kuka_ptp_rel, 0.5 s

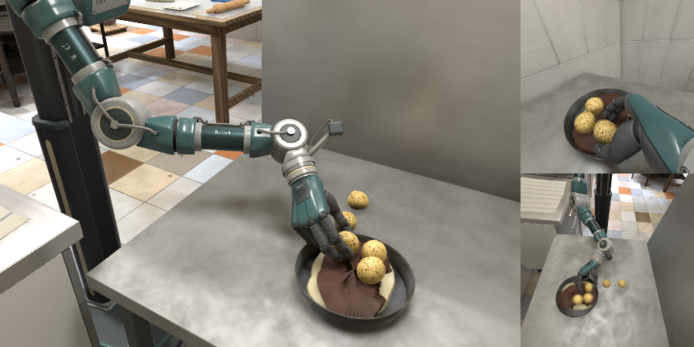R joints 32 8 -29 60 -36 -70 135, 702 -206 47, 68 -3 -73, 4 -100 7, 50, tips 15 15 125, 24 79 126, 6 80 125, -10 40 66, -22 39 59. Torso joints 814. Camera 757 -825 573, -28 80 -53, 94 34 0

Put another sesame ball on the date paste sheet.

PTP_REL {A1 -4.46, A2 0.57, A3 -2.10, A4 13.85, A5 -1.36, A6 -6.76, A7 -1.06}
GRIP(50.0)
